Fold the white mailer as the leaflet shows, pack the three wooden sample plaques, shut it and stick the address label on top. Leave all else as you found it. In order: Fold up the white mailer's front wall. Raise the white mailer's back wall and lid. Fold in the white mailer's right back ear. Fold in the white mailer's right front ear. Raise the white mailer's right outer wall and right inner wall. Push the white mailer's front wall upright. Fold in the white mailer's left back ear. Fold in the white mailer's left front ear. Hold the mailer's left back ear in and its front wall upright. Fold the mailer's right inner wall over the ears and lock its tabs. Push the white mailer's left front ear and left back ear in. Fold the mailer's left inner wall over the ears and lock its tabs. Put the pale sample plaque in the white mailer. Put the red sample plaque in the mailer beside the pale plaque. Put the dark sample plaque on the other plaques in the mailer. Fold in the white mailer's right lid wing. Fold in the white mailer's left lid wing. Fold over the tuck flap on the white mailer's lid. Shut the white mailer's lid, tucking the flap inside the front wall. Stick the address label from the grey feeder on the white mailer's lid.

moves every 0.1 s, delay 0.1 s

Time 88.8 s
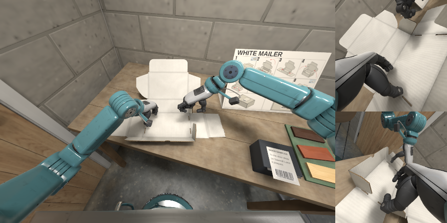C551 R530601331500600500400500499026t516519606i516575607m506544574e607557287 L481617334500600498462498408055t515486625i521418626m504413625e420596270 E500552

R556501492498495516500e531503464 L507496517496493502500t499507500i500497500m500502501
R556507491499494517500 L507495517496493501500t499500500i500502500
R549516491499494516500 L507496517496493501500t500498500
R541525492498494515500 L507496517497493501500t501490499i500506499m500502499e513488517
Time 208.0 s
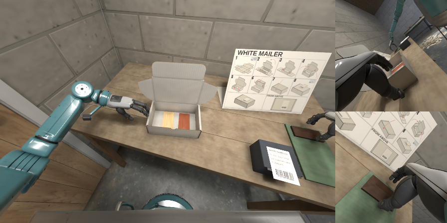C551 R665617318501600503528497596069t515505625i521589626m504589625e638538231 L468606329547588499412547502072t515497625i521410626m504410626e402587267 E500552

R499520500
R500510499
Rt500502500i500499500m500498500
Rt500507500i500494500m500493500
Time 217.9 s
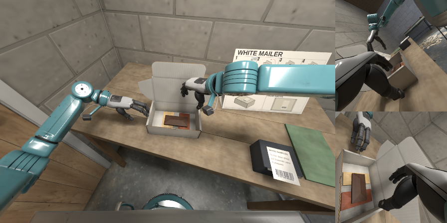C551 R526586334504598520436487576065t515507624i521587626m504587626e610535289 L468606328547588499412547502072t515497625i521410626m504410626e401587267 E500552

R510493499503482498500
R510493499503482498500i500501500e512490487
R510492500503482497500
R510492500503482497500
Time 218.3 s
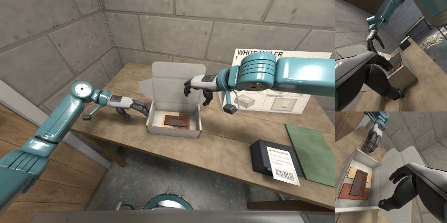C551 R530582334501597525418487556066t515507624i521587626m504587626e616532283 L468606328547588499412547502072t515497625i521410626m504410626e401587267 E500552

R510493500503482497500
R510493500503482497500t500499500m500501500
R510492500503482497500
R510492500503482497500
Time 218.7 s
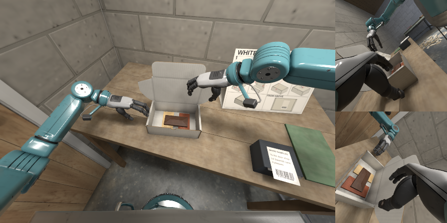C551 R534579334498596529406488532066t515506624i521587626m504587626e619529279 L468606328547588499412547502072t515497625i521410626m504410626e401587267 E500552

R510492500503482497500
R510493500503482497500
R510493500503481497500
R510493500503481497500i500501500
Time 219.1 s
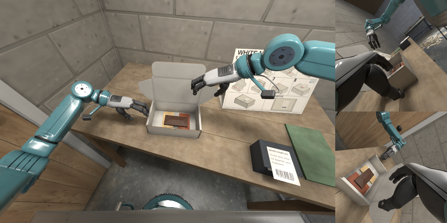C551 R538576335494594532401491506067t515506624i521587626m504588626e621529277 L468606328547588499412547502072t515497625i521410626m504410626e401587267 E500552

R510493500503482497500
R510492500503482497500e499498501 L500502500
R509492500503482497500 L500512500
R509492500504481498500 L500521499
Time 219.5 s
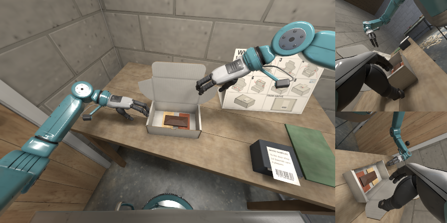C551 R542572335488593534402496479067t515506624i521588626m504588626e621531277 L468607329547588499412547502072t515497625i521410626m504410626e401587267 E500552

R510493500503481497500 L500522499
R509493501503484497500 L500517500
R505496501502490498500 L500515500
R502500501 Lm499504501
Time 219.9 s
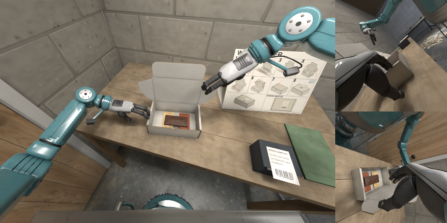C551 R545569335483592535411501455067t515506624i521588626m504588626e620531279 L468613329550587500413550502076t515497625i521407625m505405624e403590266 E500552

hold
Li500504500m498507502
Lm498508502
Li500505500m498509502
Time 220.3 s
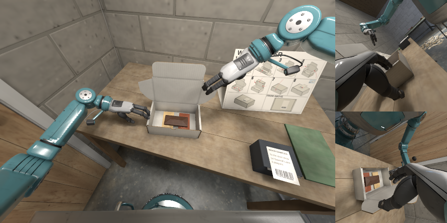C551 R546569335483592535411501454067t515506624i521588626m504588626e620531279 L468613329551586500414551502076t515497625i521407625m505405624e403590266 E500552

R501501502 L502511500498499505500
R501501503 L502511500m498510502
Li500504501m498510502
L502511500499500505500i500504501m498511502
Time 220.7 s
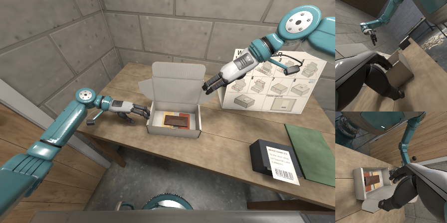C551 R546570335483592535411501454067t515506624i521588626m504588626e620531279 L468612329551586500414551502074t515497625i521408625m505406624e403590266 E500552

Li500504501m498511502
Lm498512502
hold
R500502507499498500500t500499500i500501500m500501500 Lm498512502
